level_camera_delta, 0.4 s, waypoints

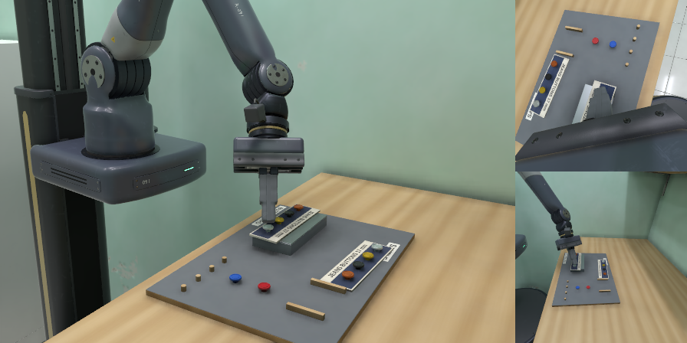R 22 292 734, 2 84 -55, -100 0 -3, 0. Camera 355, 0 29 96, 100 -2 0

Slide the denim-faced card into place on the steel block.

R505498507511511500540
